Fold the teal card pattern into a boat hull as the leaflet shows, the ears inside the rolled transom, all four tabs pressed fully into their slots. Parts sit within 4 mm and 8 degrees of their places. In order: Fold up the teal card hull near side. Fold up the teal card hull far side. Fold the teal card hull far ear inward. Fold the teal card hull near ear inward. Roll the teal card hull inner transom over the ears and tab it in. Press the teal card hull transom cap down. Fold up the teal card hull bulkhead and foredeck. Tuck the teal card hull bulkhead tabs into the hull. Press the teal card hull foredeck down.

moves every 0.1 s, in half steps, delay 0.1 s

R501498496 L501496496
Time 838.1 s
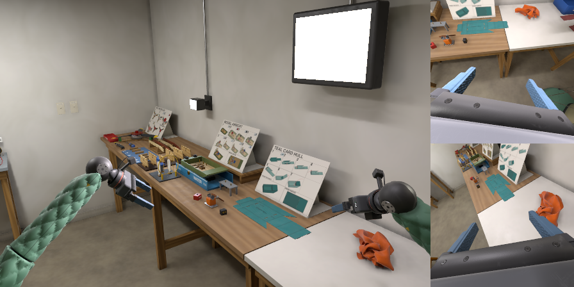C516 R605632495479555581598508520110e684686386 L435635535570566528524515404110e333670437

R501496496
R501490496e497498506 L500490497e507502513
R500482497e497490506 L500482497e506494511
R500476497e497482506 L501476496e506486511
R501472496e497478506 L501472496e506482511
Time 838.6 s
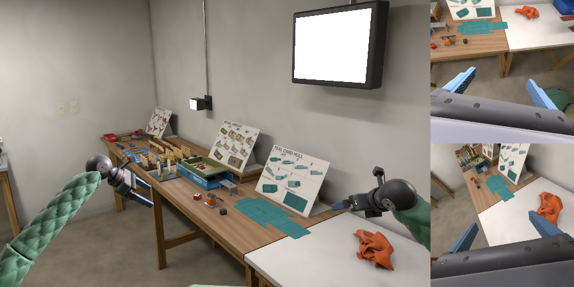C516 R605629495479555581598508520110e684683386 L435632535570566528524515404110e333667437

R501466496e497472506 L500466497e507476513
R503460497e497468506 L500460497e507474516
R501452499e496462507 L501450496e510474521
R500448497e494458509 L501446496e511476525
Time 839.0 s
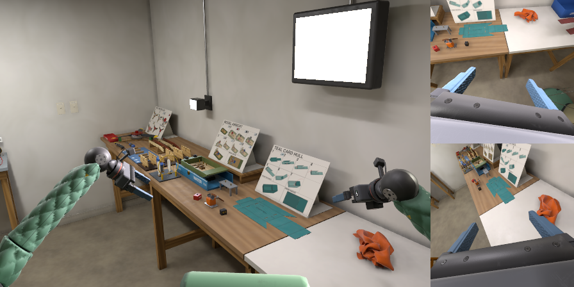C516 R605621495479555581598508520110e684675387 L435624535570566528524515404110e333660438

R501448496e496458507 L500448497e511474523
R501450496e497460506 L500452497e509470517
R501458496e497464506 L501456496e507468513
R500456497e497462506 L501454496e507468516
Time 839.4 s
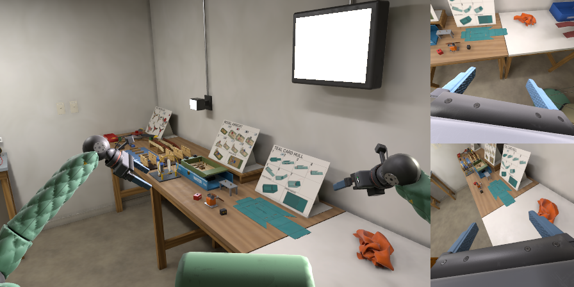C516 R605611495479555581598508520110e683665387 L435614535570566528524515404110e333651439

R500454497e497460506 L501454496e507468516
R501454496e497462506 L501454496e507468516
R501456496e497464506 L501456496e507468516
R501454496e496462507 L500452497e507468516
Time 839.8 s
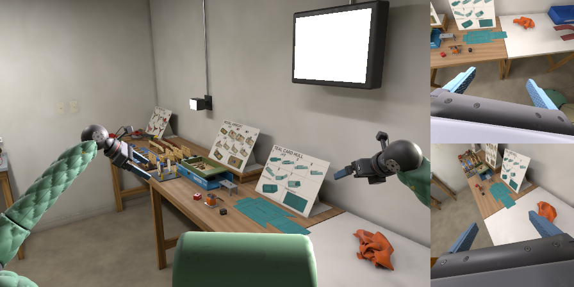C516 R605601495479555581598508520110e684656387 L435604535570566528524515404110e333642439

R501456496e497462506 L500456497e506464511
R500458497e497462506 L500456494e506466511
R500452497e496460507 L500452494e509470517
R501454496e496462507 L501454496e509472517
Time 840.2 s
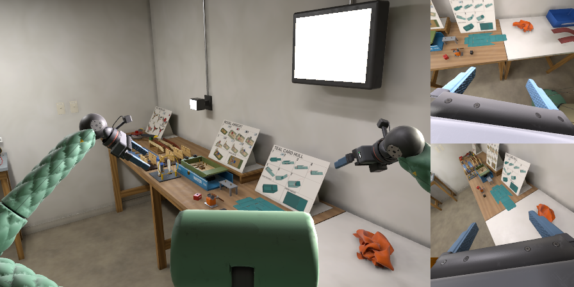C516 R604592495479555581598508520110e683646387 L435595535570566528524515404110e333633439

R503458497e497464506 L501458496e507470516
R503458497e497464506 L501456496e507468516
R501456496e496464507 L500454497e509470517
R501454496e496462507 L500454497e507468516
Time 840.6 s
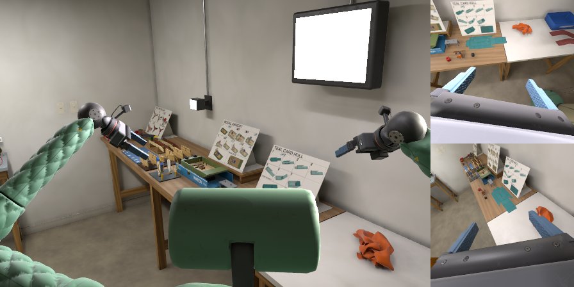C516 R605584495479555581598508520110e684640387 L435587535570566528524515404110e333626439

R501454496e496460507 L501454496e507468516
R501454496e497460506 L500454494e507468516
R501452496e496460507 L500452494e510470518
R501456496e496462507 L501456496e509472517
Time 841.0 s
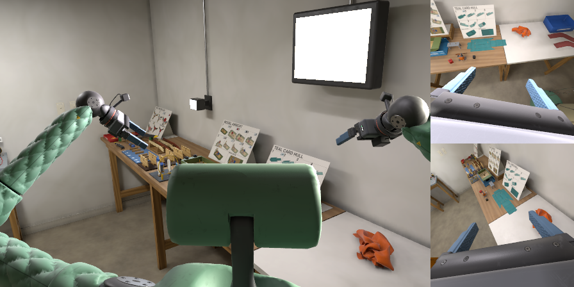C516 R605574495479555581598508520110e684630387 L435578535570566528524515404110e333616439

R501458496e497464506 L501458496e507470516
R501456496e496464507 L501456496e509472517
R501456496e496464507 L501456496e509470517
R500456497e496462507 L501454496e509470517
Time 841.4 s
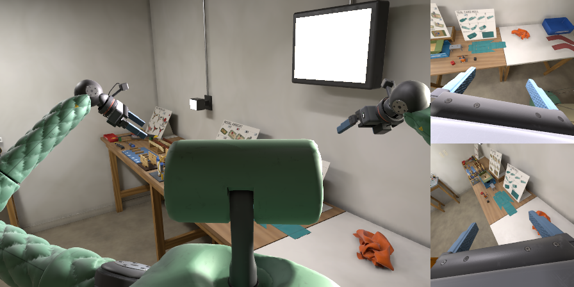C516 R605564495479555581598508520110e684619387 L435568535570566528524515404110e333605439

R500454497e496460507 L500454494e509468517
R501454496e496462507 L499454496e509472517
R501456496e497464506 L499456496e510472518
R501458496e497466506 L501458496e509472517
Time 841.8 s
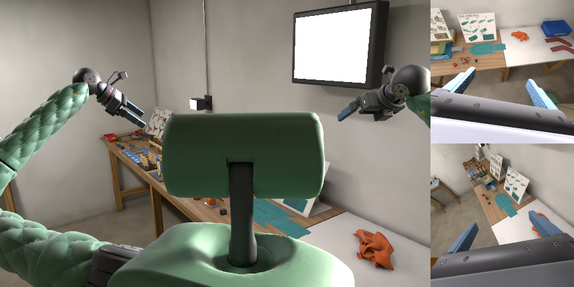C516 R605555495479555581598508520110e684610387 L435558535570566528524515404110e333595438

R501458496e496464507 L501456496e509472520
R501456496e496464507 L501456496e509472520
R501452496e496460507 L501452496e510472521
R501454496e496462507 L500454494e510472518
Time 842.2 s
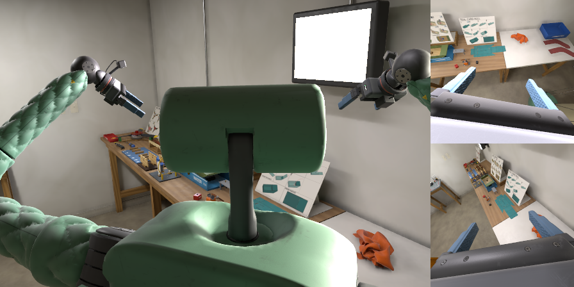C516 R605546495479555581598508520110e684601387 L435549535570566528524515404110e333586438

R501454496e496462507 L500454494e509472520
R501458496e496464507 L500458494e509472517
R501460496e496466507 L501460496e509472517
R501464496e497468506 L501462496e506470514
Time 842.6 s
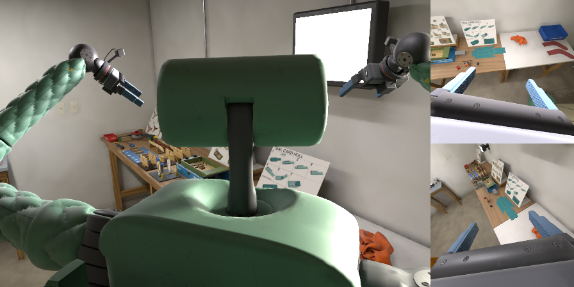C516 R605538495479555581598508520110e684594387 L435541535570566528524515404110e333579438

R501470496e497472503 L501468496e503468508
R503476494e497480506 L500476494e506480511
R503480494e496488507 L500482494e507496518
R501488496 L501488496e510510524
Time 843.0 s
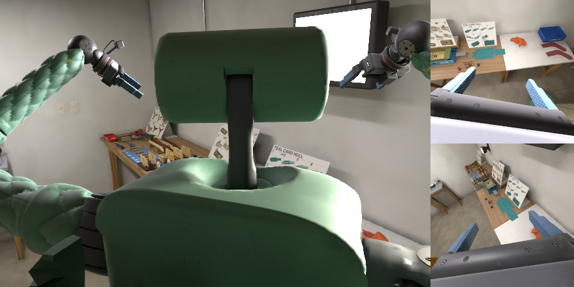C516 R605532495479555581598508520110e684586386 L435536535570566528524515404110e332569436

Le510514524
hold
hold
hold
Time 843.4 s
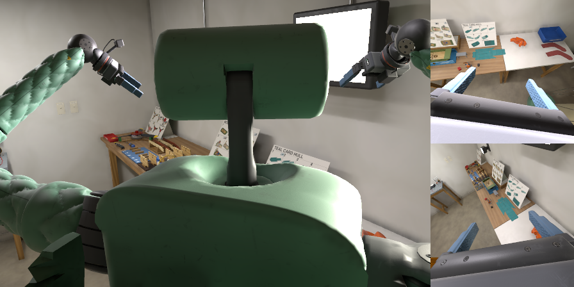C516 R605532495479555581598508520110e684586386 L435535535570566528524515404110e332569436

hold
L503498494
L511508500500502500500
L524518507499504499500
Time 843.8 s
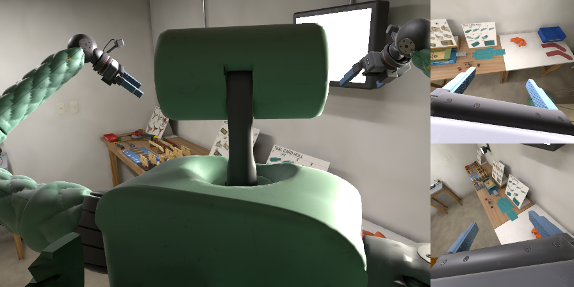C516 R605532495479555581598508520110e684586386 L436536535570566527524515404110e332570437

L538530510497506497500
L552540513497508497500e527536549
Re497502508 L567550515496510496500e531536556
L582558514494512497500e536540566
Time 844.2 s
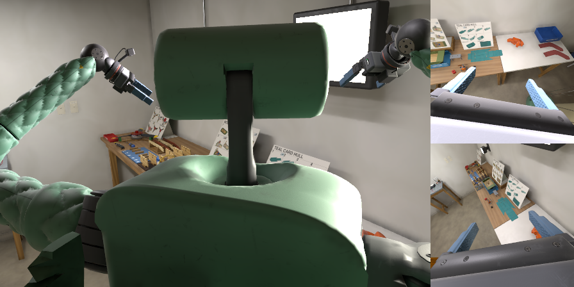C516 R605532495479555581598508520110e684586386 L447545539573565521518511402110e336575444

Re497502506 L598564510494514497500e544540572
L612572507494514497500e548540573
L620572501496516496500e554534576
L633576494496518499500e560534579
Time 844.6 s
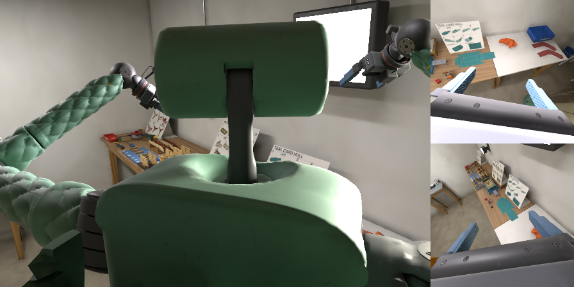C516 R605532495479555581598508520110e684585385 L467559541576564512509507401110e342580454

L639576485496520499500e568530582
L648578476496522499500e575524583
L648576464497522500500e577516579
L644576454497520503500e579512576
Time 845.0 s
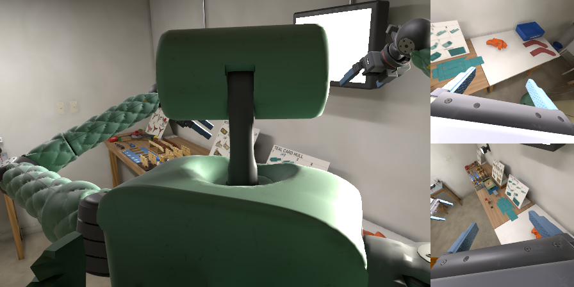C516 R605532495479555581598508520110e684585386 L501579537577564495491503400110e359585473

L643574444497522503500e584510575
L633568440499522504500e584504569
L623568436499520504500e584500563
L609562433500518506500e579496556
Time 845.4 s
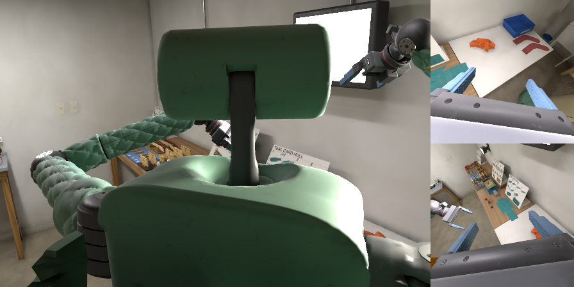C516 R605532495479555581598508520110e684585386 L531596525573566482475501403110e376585487

L593558435501518504500e577488551
L582552438501516504500e574490545
L568544443500514506500e568488539
L556540449501512504500e558488532
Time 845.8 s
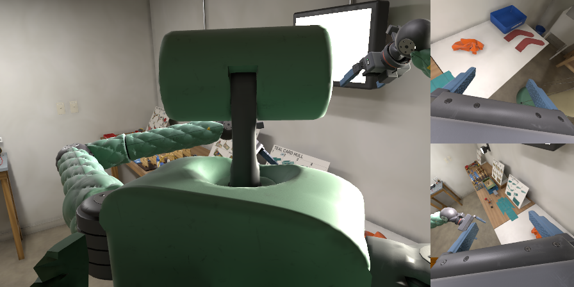C516 R605532495479555581598508520110e684585386 L549608512568569473463500407110e389582496

L542534457501510504500e552496527
L530522467501506504500e544498521
L520514474501504501500e533496515
L508508486501502501500
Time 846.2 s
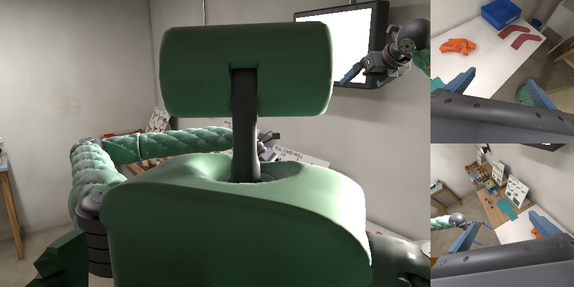C516 R605532495479555581598508520110e684585386 L556614505565570470458500409110e396579499

hold
hold
hold
hold
hold
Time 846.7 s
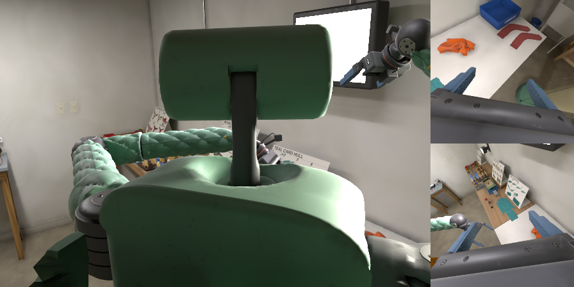C516 R605532495479555581598508520110e684585386 L557615504564571470458500409110e397579499

hold
L501494496
hold
L500496494
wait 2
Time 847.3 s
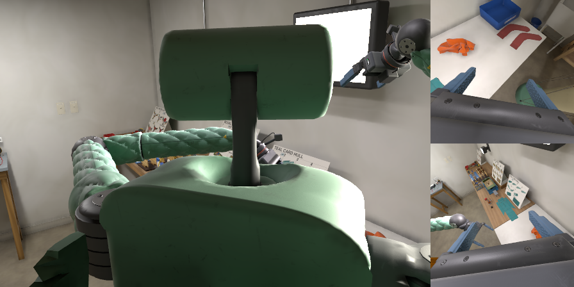C516 R605532495479555581598508520110e684585386 L557614504564571470458500409110e397579499

hold
R499500499500498500500
R492508503499494499500
R480522509496488493500e497502506
R468540516493480490500e499496504
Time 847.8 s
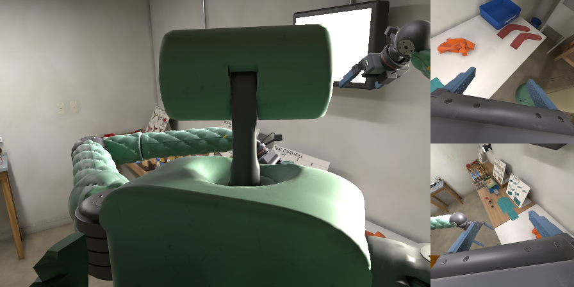C516 R603534496477556580597507523110e684586387 L557614504564571471458500409110e397579499

R458554523491472489500e496496510
R451570527490464487500e496498510
R446580528490460487500e494494511
R446592526490458490500e494492511
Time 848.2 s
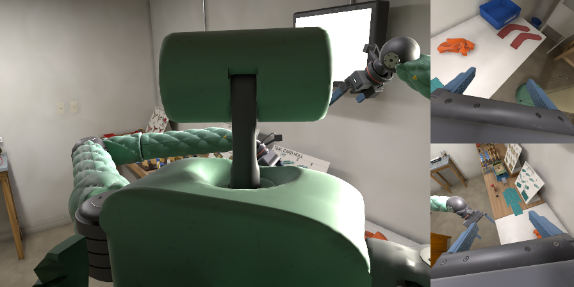C516 R592550503464565567588500548110e683582388 L557614504564571471458500409110e397579499

R449604523491456492500e496494510 Le513510504
R452608523493454496500e496488510 Le510502504
R459606521494456500500e496484510 Le510498504
R470614518496460501500e494492511
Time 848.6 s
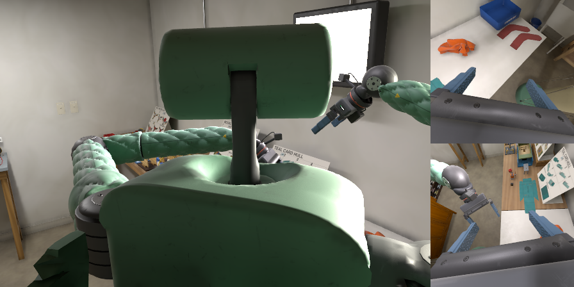C516 R582574509447570548567501574110e683578388 L557615504564571470458500409110e396579499

R482604518500466503500e496490510
R490604516500472506500e496490510 Le513508507
R500594514503478506500e496490510 Le513508507
R510586513503482506500e494494511 Le513506507
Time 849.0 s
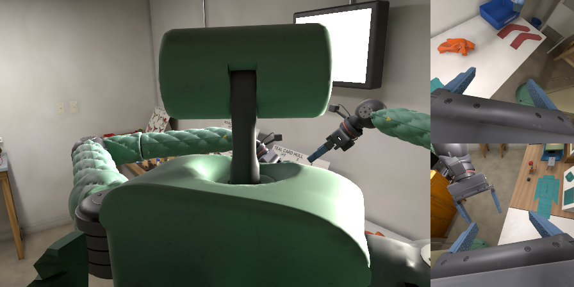C516 R579594513437569536551502586110e683575388 L557615504564571470458500409110e397579499

R514576511504486504500e494494511 Le513502507
R517564511504492504500e493498513
R516552507506494503500e493500513
R516534504e493500513
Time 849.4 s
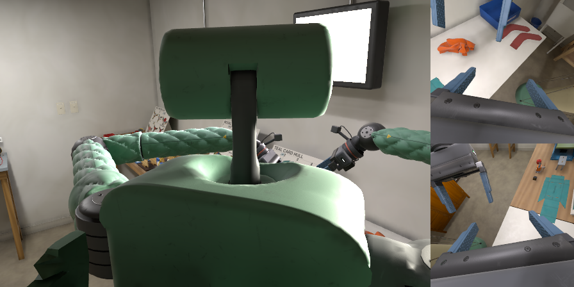C516 R582610516431565532543501590110e683572388 L557614504564571470458500409110e396579499

R510518501e493502513
R504508499501500501500e494510511
hold
hold
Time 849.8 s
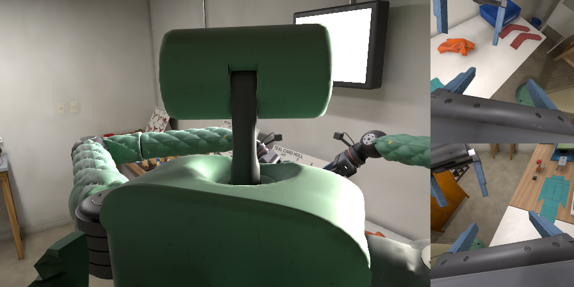C516 R584615517430564532542500591110e683571387 L557614504564571470458500409110e396579499

hold
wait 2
R499496496
R500494494
R500494494
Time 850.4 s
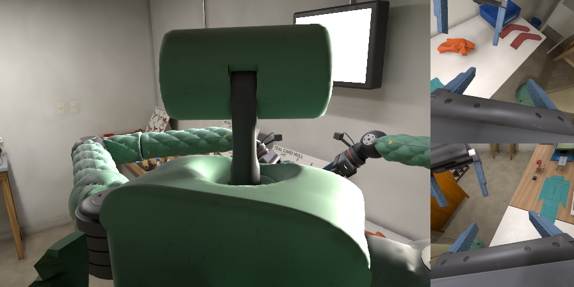C516 R584614517430564532542500591110e683571388 L557614504564571470458500409110e396579499

hold
hold
hold
B500501500
B501504498
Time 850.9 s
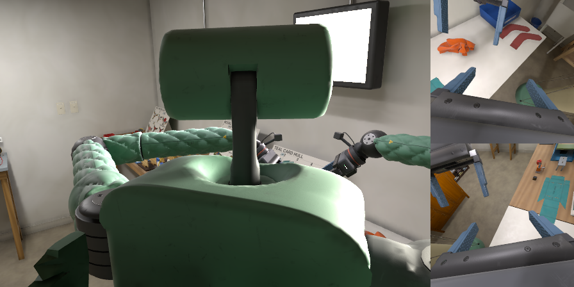C516 R584614517430564532542500591110e683571387 L557614504564571471458500409110e396579499

L500496497 B503508497
B504511495
B505515494
B507519493
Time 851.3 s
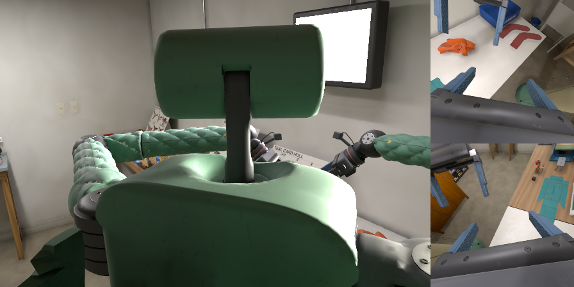C516 R583614519431564533543500590110e680571388 L556614507564571470457500410110e395579504

B509523490
B510526489
B511530488
B512533486
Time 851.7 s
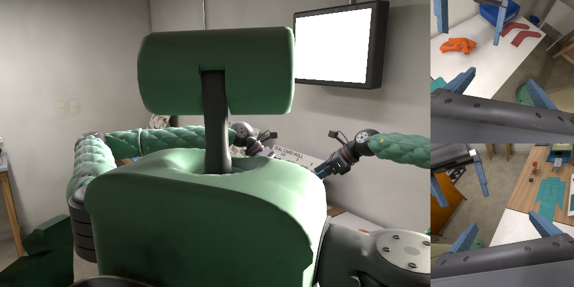C516 R580614525432564536546500589110e674571391 L553614514563571468454500411110e392579516

B513536485
B514540484
B515542483
B517545481
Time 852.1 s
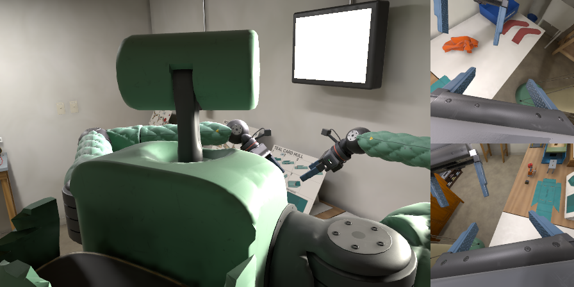C516 R577614532433564538550500587110e666571394 L550614522561571465450500413110e390579529

B517547480
B518550479
B519551479
B520555478
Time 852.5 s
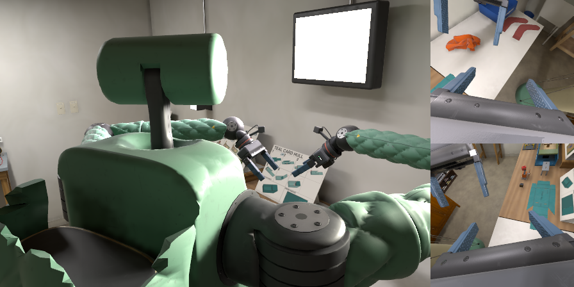C516 R573614545436564543556500583110e651571402 L545614537559571461444500417110e386579557

B520555477
B522557476
B522559476
B522560475
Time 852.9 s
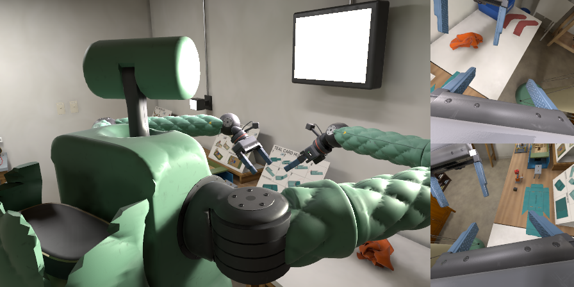C516 R570614558440564547562500579110e637571410 L541614552556571457439500421110e384579584

B523561475
B523560476
B523560475
B523561474
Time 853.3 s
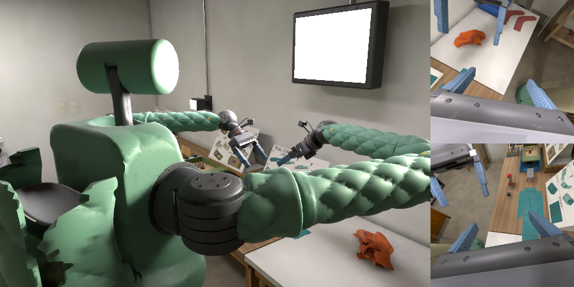C516 R567614573443564552567500574110e624571420 L538614569552571453433500426110e384579613

B523561475
B522560475
B522560475
B521558476
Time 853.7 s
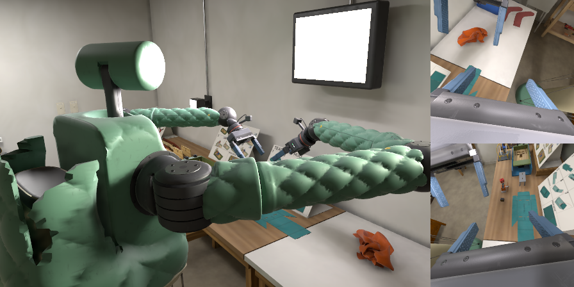C516 R566614587447564556573500568110e610571430 L536614586548571449427500431110e386579641

B522558476
B521555477
B520553478
B519552478
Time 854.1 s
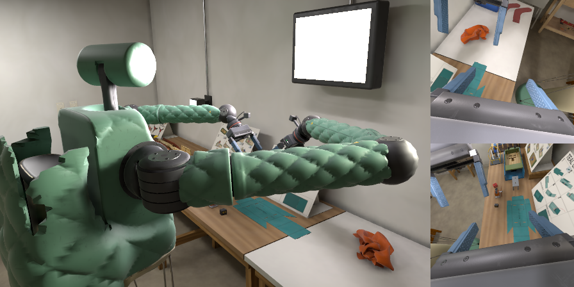C516 R566614601452564559577500563110e599571441 L536614602545571445423500437110e390579667

B519551479
B518549480
B517545481
B516543482
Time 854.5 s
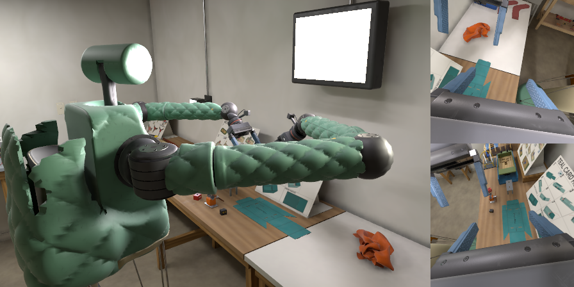C516 R566614611455564562581500559110e592571449 L537614614542571443419500441110e394579684

B514541484
B513537485
B513534485
B511530487
